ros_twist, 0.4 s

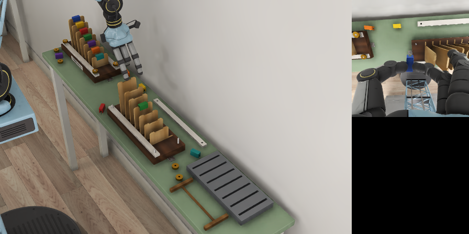R 601 99 226, 12 0 -99, -5 -100 0, 9, tips 0 -18 158, 30 96 175, 0 14 161, -30 96 176. Base. Camera -60 -1420 1284, 40 66 -63, 86 -51 0

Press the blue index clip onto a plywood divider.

twist: {linear: {x: -0.047, y: -0.164, z: 0.001}, angular: {x: -0.01, y: -0.01, z: 0.21}}
gripper: {position: 0.000}
thumb: {thumb_x: 0.000, thumb_y: 0.003, thumb_z: -0.002}
index: {index_x: 0.000, index_y: -0.003, index_z: 0.003}
middle: {middle_x: 0.000, middle_y: 0.000, middle_z: 0.000}
ring: {ring_x: 0.000, ring_y: -0.004, ring_z: 0.002}
cmd_vel: {linear: {x: 0.000, y: 0.000}, angular: {z: 0.000}}
